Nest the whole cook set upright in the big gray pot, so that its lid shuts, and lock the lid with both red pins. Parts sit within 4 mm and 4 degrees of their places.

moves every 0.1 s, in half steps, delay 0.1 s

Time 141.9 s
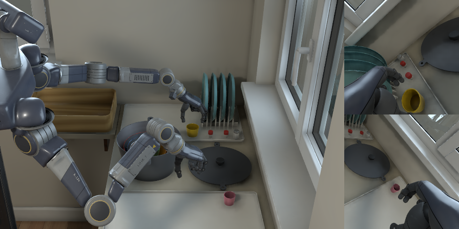C531 R519751577500600500591500542054t515512624i524581625m506581625r490540566l478539559e450743520 L526778708503600500400503500068t515495625i524412625m506412625r490460566l479461560e421720706

R505500487
hold
hold
R497498499
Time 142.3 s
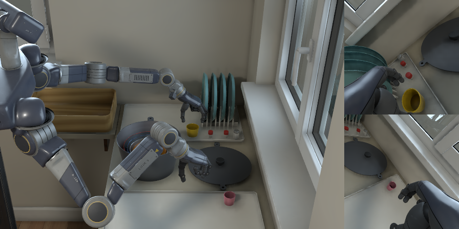C531 R521751573500600500591500542054t515512624i524581625m506581625r490540566l478539559e449742518 L526778708503600500400503500068t515495625i524412625m506412625r490460566l479461560e421720706

hold
hold
L497498499
R497500502
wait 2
R497498499
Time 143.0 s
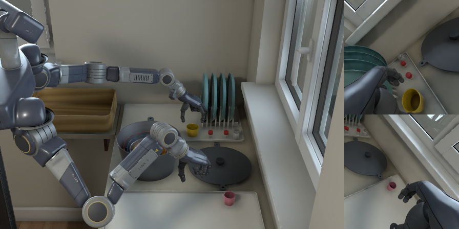C531 R521751573500600500591500542054t515512624i524581625m506581625r490540566l478539559e449743518 L526778708503600500400503500068t515495625i524412625m506412625r490460566l479461560e421720706

L497500499
L497510499
L497522499
L497526499
L496524498t500497500i500504500m500504500
